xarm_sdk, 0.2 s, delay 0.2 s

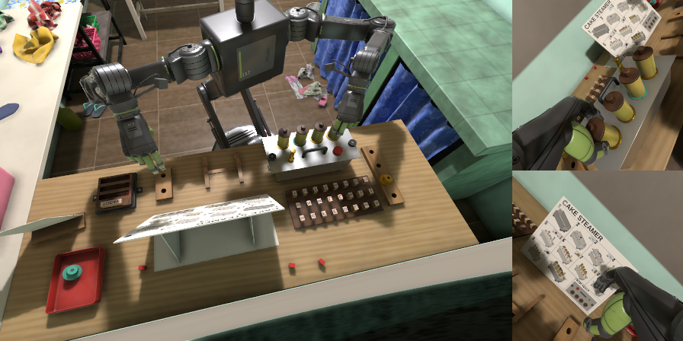R 331 -473 1063, 0 -1 -100, 99 -17 0, 55, tips 15 12 124, 24 82 125, 6 82 125, -10 40 66, -22 39 60. L 464 118 964, -1 0 -100, -69 73 0, 33, tips 15 -22 124, 24 -70 125, 6 -70 125, -10 -42 56, -22 -42 51. Base. Camera 774 -417 1645, -40 25 -88, 52 86 1
right.set_servo_cartesian([330.7, -473.4, 1062.6, -180.0, 0.6, 80.5])
right.set_gripper_position(485)
right.move_thumb(15.0, 12.0, 124.5)
right.move_index(24.1, 82.0, 125.4)
right.move_middle(6.4, 81.5, 125.4)
right.move_ring(-9.9, 40.4, 65.7)
right.move_little(-21.7, 39.4, 59.7)
left.set_servo_cartesian([464.2, 117.7, 964.2, 179.7, -0.3, -136.6])
left.set_gripper_position(293)
left.move_thumb(15.2, -21.9, 124.1)
left.move_index(24.3, -69.9, 125.3)
left.move_middle(6.5, -70.2, 125.2)
left.move_ring(-9.7, -42.2, 56.1)
left.move_little(-22.0, -42.0, 51.1)
base.move(0.0, 0.0, 0.0)

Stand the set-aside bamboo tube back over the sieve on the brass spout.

right.move_thumb(15.0, 12.2, 124.4)
right.move_index(24.0, 82.1, 125.4)
right.move_little(-21.1, 39.2, 59.0)
left.set_servo_cartesian([464.3, 117.9, 963.5, 179.7, -0.3, -136.6])
left.set_gripper_position(380)
left.move_thumb(15.0, -16.3, 124.2)
left.move_index(24.2, -75.4, 125.1)
left.move_middle(6.4, -75.9, 125.3)
left.move_ring(-9.9, -41.7, 56.7)
left.move_little(-21.4, -41.1, 51.8)
